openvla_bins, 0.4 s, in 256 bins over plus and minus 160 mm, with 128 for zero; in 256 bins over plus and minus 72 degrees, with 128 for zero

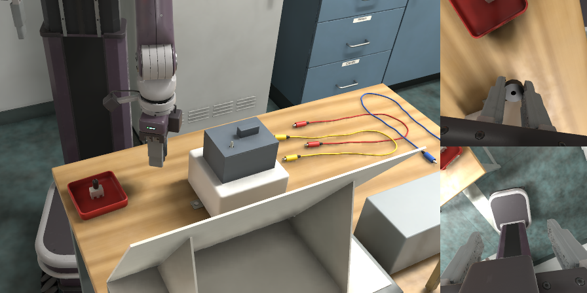R -442 -228 983, -7 76 65, -99 0 -10, 94. L -128 19 1042, -6 77 63, 14 -62 77, 25. Camera 777, 7 -76 -64

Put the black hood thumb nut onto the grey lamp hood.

128 128 128 128 128 128 255 172 92 79 133 69 79 0
